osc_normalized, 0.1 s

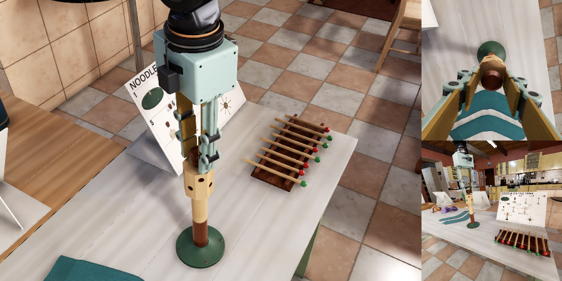R 960 -65 317, 0 0 -100, -93 37 0, 45. Camera 653 400 856, 38 -63 -67, -86 -51 0

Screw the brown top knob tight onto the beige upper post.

[0.000, 0.000, 0.000, 0.003, -0.006, 0.244, 0.49]
